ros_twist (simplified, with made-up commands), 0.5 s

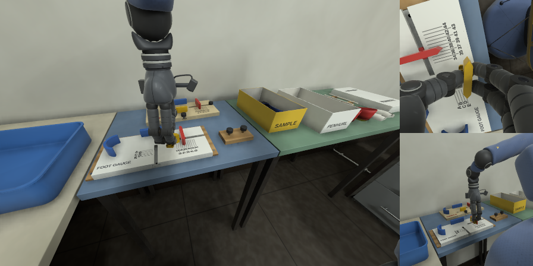R 458 42 102, -5 0 -100, -98 17 5, 6, tips 0 -13 175, 15 15 177, -15 15 177. Base. Camera 141 -13 335, 80 -9 -59, -11 -99 0

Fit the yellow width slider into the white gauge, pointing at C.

twist: {linear: {x: -0.089, y: 0.080, z: -0.085}, angular: {x: -0.01, y: 0.03, z: 0.54}}
gripper: {position: 0.000}
thumb: {thumb_x: 0.000, thumb_y: 0.000, thumb_z: 0.000}
index: {index_x: 0.000, index_y: 0.000, index_z: 0.000}
middle: {middle_x: 0.000, middle_y: 0.000, middle_z: 0.000}
cmd_vel: {linear: {x: 0.000, y: 0.000}, angular: {z: 0.000}}
